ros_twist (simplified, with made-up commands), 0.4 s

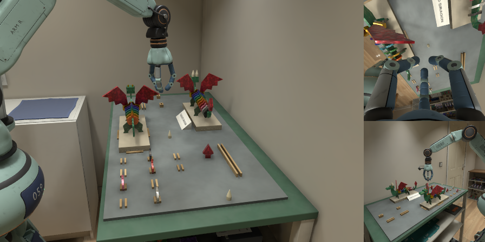R 473 312 206, 6 -4 -100, 71 -70 7, 23, tips 0 -20 147, 17 9 147, -17 10 147. Base. Camera 425 -735 514, 11 91 -39, 99 -11 1

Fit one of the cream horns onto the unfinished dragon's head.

twist: {linear: {x: 0.042, y: -0.050, z: -0.211}, angular: {x: 0.06, y: 0.07, z: -0.29}}
gripper: {position: 0.024}
thumb: {thumb_x: 0.000, thumb_y: 0.000, thumb_z: 0.000}
index: {index_x: 0.001, index_y: 0.000, index_z: -0.002}
middle: {middle_x: 0.000, middle_y: 0.000, middle_z: 0.000}
cmd_vel: {linear: {x: 0.000, y: 0.000}, angular: {z: 0.000}}
